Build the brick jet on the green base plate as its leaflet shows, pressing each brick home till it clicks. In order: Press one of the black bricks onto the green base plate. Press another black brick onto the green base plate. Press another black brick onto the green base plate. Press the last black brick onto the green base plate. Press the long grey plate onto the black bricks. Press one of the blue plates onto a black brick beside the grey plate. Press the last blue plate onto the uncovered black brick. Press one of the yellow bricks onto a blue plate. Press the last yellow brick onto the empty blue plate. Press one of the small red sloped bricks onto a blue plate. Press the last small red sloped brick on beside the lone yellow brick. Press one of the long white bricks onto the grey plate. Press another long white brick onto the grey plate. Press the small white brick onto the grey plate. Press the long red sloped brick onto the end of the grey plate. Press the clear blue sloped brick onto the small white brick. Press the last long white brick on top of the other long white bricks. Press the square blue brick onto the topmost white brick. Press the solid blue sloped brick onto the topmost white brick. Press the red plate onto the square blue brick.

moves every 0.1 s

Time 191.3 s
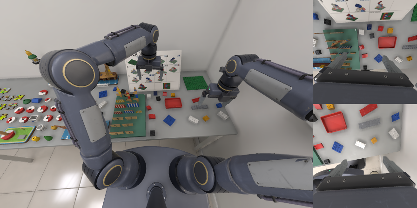C556 R573612324500600500600500493110e581533248 L494605366500600500600500493110e452539300

R499499499500500500460 L499499499
R496501498500500500460 L495499498
R491504497500500500460 L489499497
R481509494500499500500 L476500495
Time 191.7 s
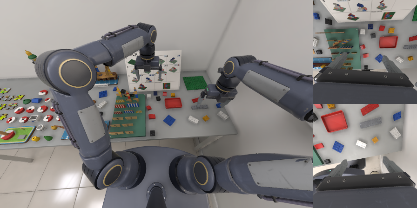C556 R570613323500600500600500493105e581533248 L491604365500600500600500493110e450539299

R471515492500498500500 L463500493
R461520489500498500460 L451499491
R455523488500498500462 L445499490
R452525487501498500500 L442499489
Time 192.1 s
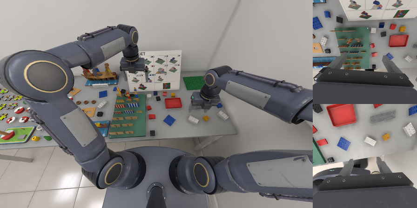C556 R554622319500600500600500496070e581533252 L471605362500600500600500493110e440536292

R451525487501497500500 L442500489
R452525487 L442499489
R453525487500498501500 L443499490
R452525487500497501500 L442499490
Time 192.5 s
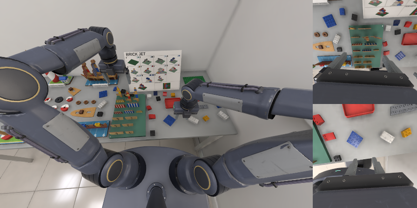C556 R534633314500600500600500499045e578533262 L447605359500600500600500493110e431535284

R452525487 L442500489
R453525487500498500500 L443500489
R453525487500498500500 L443499489
R453524487500497501500 L444499490
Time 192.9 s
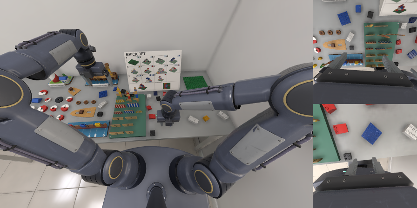C556 R514643310501600500600499502045e568534278 L423605355500600500600500493110e426534278

R453524487500497501500 L444499490
R457523488 L446499490
R464521490500498500500 L450499490
R476518493 L461499492
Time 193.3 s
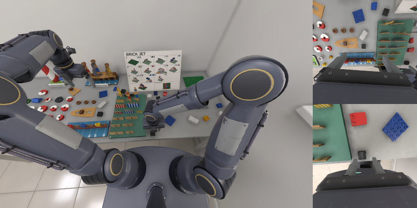C556 R497653305501600500600499506045e551538290 L401605351500600500600500493110e423535277

R489516497 L475499495
R498511499 L487499497
hold
L500499498
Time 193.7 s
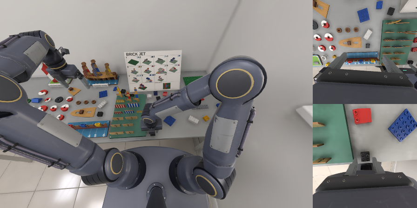C556 R496657305501600500600499506045e546540293 L395605351500600500600500493110e422536278

hold
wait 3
R502499499 L502498499
L502498498
hold
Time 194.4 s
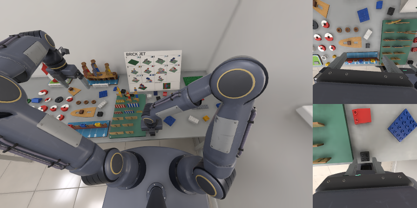C556 R496657305501600500600499506045e546540293 L396605350500600500600500493110e422536277

hold
hold
R501503499
R501508499500500501500
R501513498
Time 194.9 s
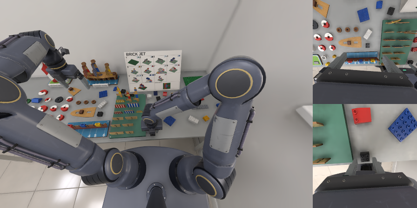C556 R496658305500600500600500506045e545540294 L396605350500600500600500493110e422536277

R502516498
R502514498
R501509499501500500460
R500504500501500500460
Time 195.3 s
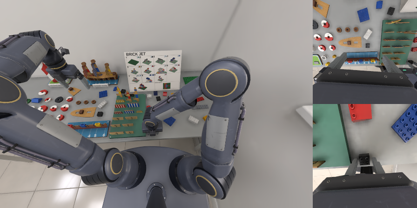C556 R496664305500600500600500506045e542542296 L396605350500600500600500493110e422536277

R500502500500500500460
R501500500500500500460
R501500500500500500469
hold
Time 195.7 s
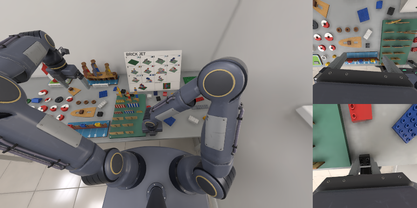C556 R496665305500600500600500506030e541542296 L396605350500600500600500493110e422536277

hold
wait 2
R501494499
R503489500
R513488503500501500500
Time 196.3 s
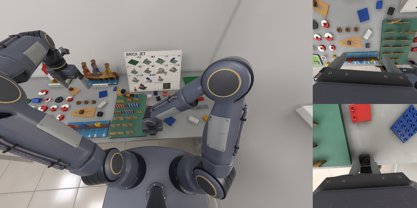C556 R497662305500600500600500506030e543541295 L396605350500600500600500493110e423536277

R525490506500502500500
R538493510500503500500
R547495513500503500500
R553495514500503500500
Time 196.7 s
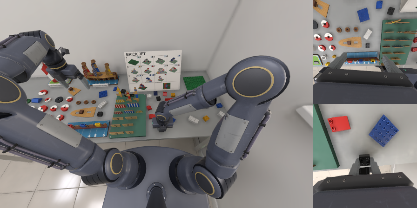C556 R513659310500600500600500502030e555539292 L396605350500600500600500493110e422536277

R554495514500504500500
R554495515500504500500
R554495515500504499500
R554495515500504499500
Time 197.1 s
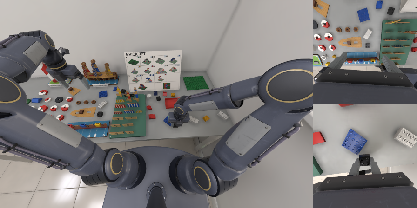C556 R535657316500600500600500496030e571537285 L395605350500600500600500493110e422536277

R552495514501504500500
R552496514501504500500
R552496515500503499500
R554497515500503499500
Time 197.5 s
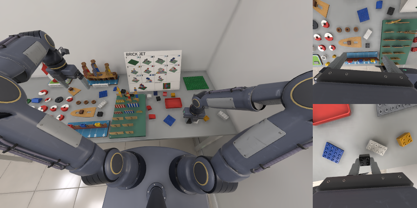C556 R557656322500600500600500491030e580537278 L395605350500600500600500493110e422536277

R552497515500504500500e518504492
R553498515500504500500
R554498515500504499500
R553498515501503499500
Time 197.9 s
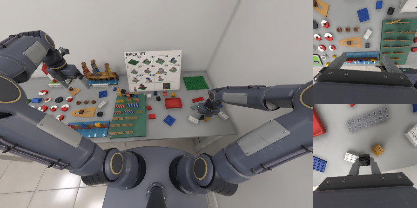C556 R580655328500600500599500486030e587539275 L395605350500600500600500493110e422536277

R552498514501503499500
R548499513500504500500
R543499512
R531499508500502500500
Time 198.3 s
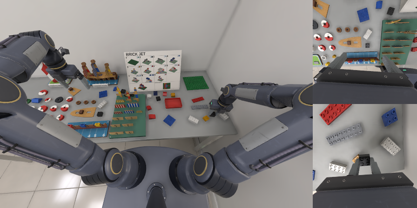C556 R599655333499600500598501481030e592542276 L395605350500600500600500493110e422536277

R520499505 L500499499
R508499502501501499500
hold
hold
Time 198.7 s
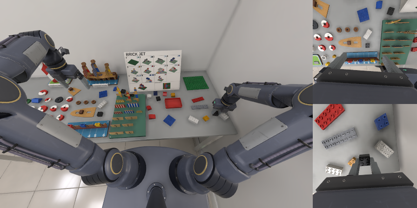C556 R602654334500600500598500480030e593543277 L395604350500600500600500493110e422536277

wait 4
R499500499
hold
hold
R500499500
hold
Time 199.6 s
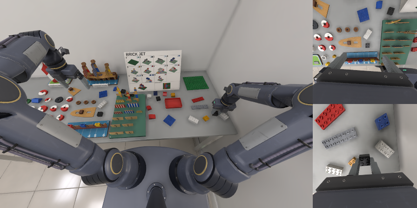C556 R602655335500600500598500480030e593543277 L395604350500600500600500493110e422536277

R500497499 L500497499
R500490499e501492500 L500490499e500491501
R500482499e502483501 L500482499e500482501
R500477499e501478501 L500477499e500477501
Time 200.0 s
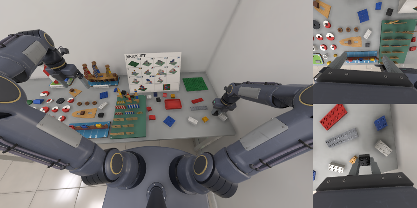C556 R602654335500600500598500480030e593544276 L395604350500600500600500493110e422537277

R500478499e500479501 L500478499e500478501
R500481499e500481502 L500481499e500480501
R500489499e501489502 L500489499e500488501
R500497499 L500497499
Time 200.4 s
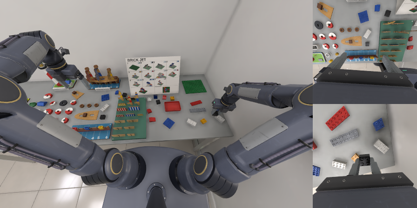C556 R602655334500600500598500480030e593543277 L395605350500600500600500493110e422536277

hold
hold
hold
hold
B501500506
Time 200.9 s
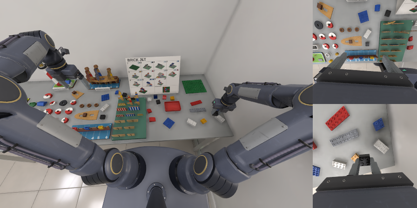C556 R602655334500600500598500480030e593543277 L395605350500600500600500493110e422536277

B503499520
B506499536
B508499551
B510499562
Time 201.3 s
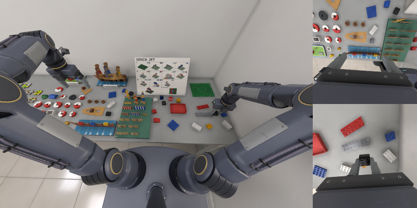C556 R602655335500600500598500480030e594543274 L395605350500600500600500493110e423536279

B511498570
B512498573
B511498570
B511498567
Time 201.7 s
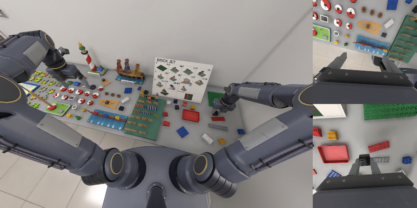C556 R602655334500600500598500480030e594543274 L395605350500600500600500493110e423536278

B509499556
B507499544
B504499528
B502499511
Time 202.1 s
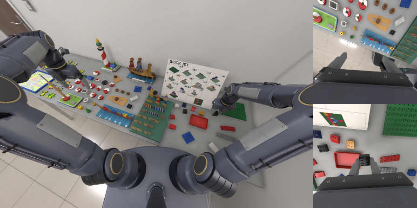C556 R602655334500600500598500480030e593543276 L395605350500600500600500493110e422536277

hold
hold
hold
hold
R506500501
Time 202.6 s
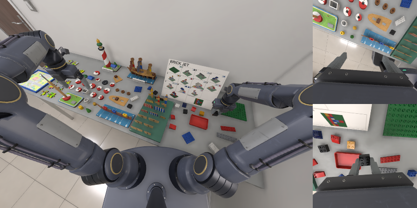C556 R602655335500600500598500480030e593543277 L395605350500600500600500493110e422536277

R514502503500501500500
R527505506500502500500
R539506510500503500500
R547508512500503500500
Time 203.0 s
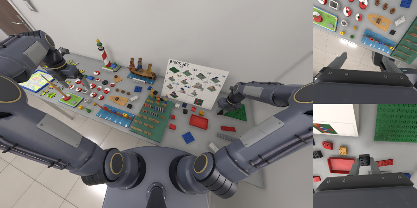C556 R615657338500600500597500477030e597547280 L395605350500600500600500493110e422536277

R552509514501504500500
R553509514501504500500
R555508514500504499500
R554509514500504499500
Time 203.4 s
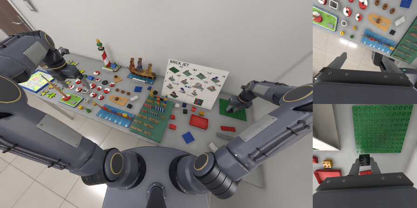C556 R637661344500600500596500472030e605556286 L395604350500600500600500493110e422536277

R553509515500504499500
R553509515501504500500
R552508514501503499500
R543508511501503499500
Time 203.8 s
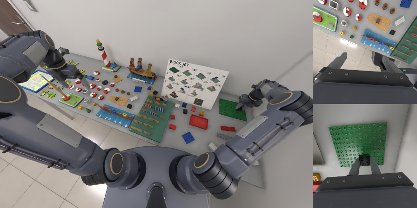C556 R658665349500600500594500467030e613572293 L395604350500600500600500493110e422536277

R534509509
R520511505500502499500
R508512502
R502507500
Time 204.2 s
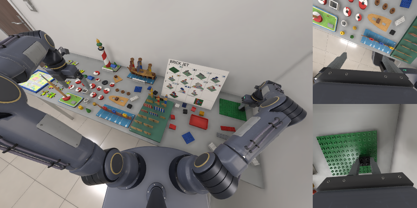C556 R666670351500600500594500465030e616583296 L395604350500600500600500493110e422536277

hold
R499499500
hold
R499499499
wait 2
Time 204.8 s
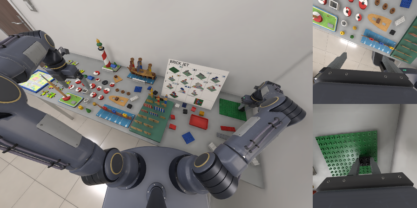C556 R666670351500600500594500465030e616583297 L395604350500600500600500493110e422536277

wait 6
R499501500
R498504501
R498505501
R498505501500499501500
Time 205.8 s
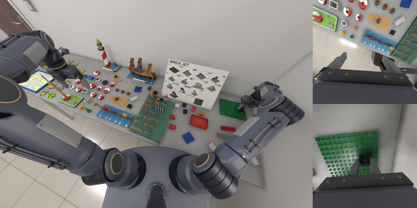C556 R665672352501600500594500465030e616584297 L395604350500600500600500493110e422536277

R499504500
R499503499500500500500
R500502499
R499503499
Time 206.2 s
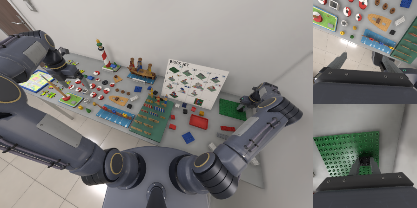C556 R665673352500600500594500465030e617586298 L395604350500600500600500493110e422536277

R499506499
R498510498
R498512498
R498512497
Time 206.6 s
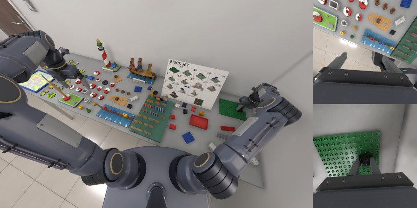C556 R666674352501600501594500465030e617586298 L395605350500600500600500493110e422536278

R498513497
hold
hold
R498506498
R499501499499500501510
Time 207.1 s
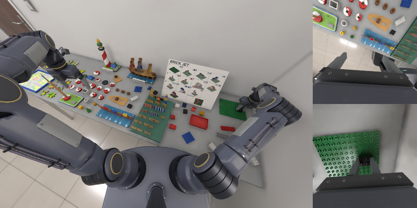C556 R666674352501600501594500465030e617586298 L395605351500600500600500493110e422536278

R499499499500500501509
hold
hold
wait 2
R500498499
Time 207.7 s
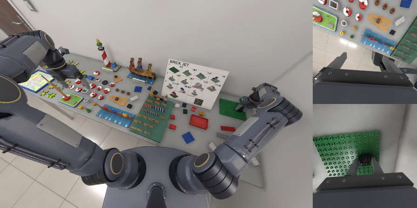C556 R665674352500600501594500465039e617586297 L395604350500600500600500493110e422536277

R500493499
R497486499
R486480499
R474479499499499500506
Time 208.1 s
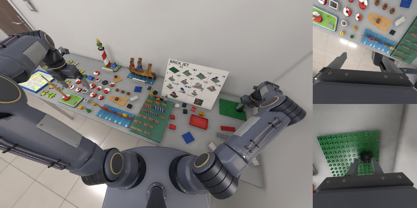C556 R663670352500600501594500465039e615581296 L395604350500600500600500493110e422536277

R460481499500498500500
R449485499500497500500
R444487498e482465491
R445488498500498500500
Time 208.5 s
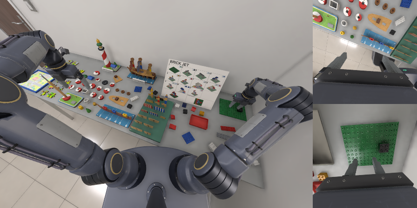C556 R644663352500600501595500468045e608566293 L395605350500600500600500493110e422536277

R447491498500498500500
R448495498500497501500
R447499498
R445502498500498500500
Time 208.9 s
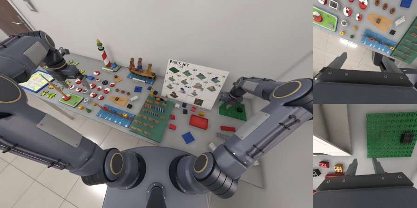C556 R622661352500600501596500471045e601557291 L395605350500600500600500493110e422536277

R444502499499497500500
R444502499
R444503499500498501500
R442503498500497500500
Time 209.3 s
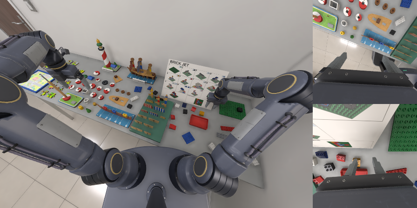C556 R599663352500600500597500474045e593552293 L395605350500600500600500493110e422536277

R442503498500497500500
R442503498500497500500
R445503498500498501500
R446502499500498501500
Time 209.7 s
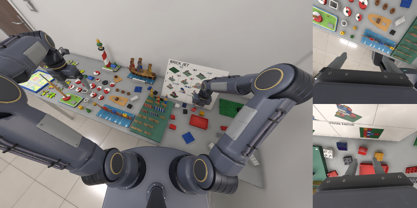C556 R574664352500600500598500478045e583550297 L395605350500600500600500493110e422536277

R454503498500498500500e483501510
R464504498
R479508499
R493510500
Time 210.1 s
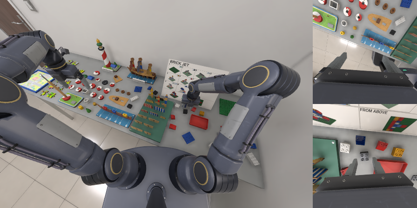C556 R559666352501600500598499480045e577550302 L395605350500600500600500493110e422536277

R499508499500499501500
hold
hold
hold
